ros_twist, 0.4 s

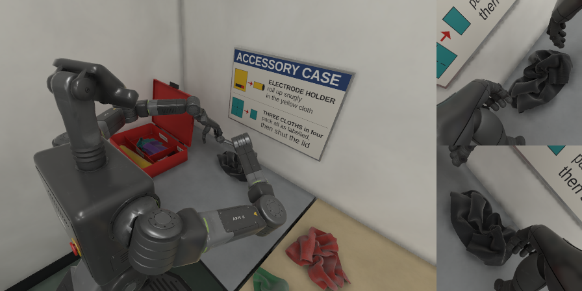R 603 -49 916, -1 -1 -100, 97 25 -1, 53, tips 15 13 125, 21 81 125, 4 82 125, -13 83 121, -27 85 109. L 612 170 962, -5 2 -100, -91 42 6, 60, tips 15 -9 124, 21 -84 125, 4 -84 125, -12 -84 122, -28 -87 109. Base. Camera -92 -469 1559, 64 54 -55, 67 -74 5

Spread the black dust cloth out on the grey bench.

right_twist: {linear: {x: 0.015, y: 0.101, z: -0.079}, angular: {x: 0.00, y: -0.03, z: 0.00}}
right_gripper: {position: 0.055}
right_thumb: {thumb_x: -0.002, thumb_y: -0.017, thumb_z: 0.002}
right_index: {index_x: 0.000, index_y: 0.007, index_z: 0.000}
right_middle: {middle_x: 0.000, middle_y: 0.002, middle_z: 0.000}
right_ring: {ring_x: 0.000, ring_y: 0.000, ring_z: 0.000}
right_little: {little_x: 0.000, little_y: 0.000, little_z: 0.000}
left_twist: {linear: {x: 0.000, y: 0.002, z: -0.001}, angular: {x: 0.00, y: 0.00, z: 0.02}}
left_gripper: {position: 0.059}
left_thumb: {thumb_x: 0.000, thumb_y: 0.000, thumb_z: 0.000}
left_index: {index_x: 0.000, index_y: 0.000, index_z: 0.000}
left_middle: {middle_x: 0.000, middle_y: 0.000, middle_z: 0.000}
left_ring: {ring_x: 0.000, ring_y: 0.000, ring_z: 0.000}
left_little: {little_x: 0.000, little_y: 0.000, little_z: 0.000}
cmd_vel: {linear: {x: 0.000, y: 0.000}, angular: {z: 0.000}}
